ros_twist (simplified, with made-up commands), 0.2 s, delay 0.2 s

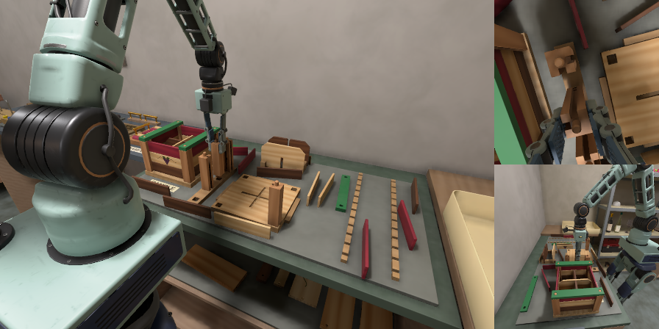R 495 84 155, 0 0 -100, 1 -100 0, 28. Base. Camera -140 -348 496, 78 40 -48, 45 -90 -1

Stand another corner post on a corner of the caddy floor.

twist: {linear: {x: 0.032, y: -0.188, z: 0.008}, angular: {x: -0.02, y: 0.02, z: 1.12}}
gripper: {position: 0.018}
cmd_vel: {linear: {x: 0.000, y: 0.000}, angular: {z: 0.00}}
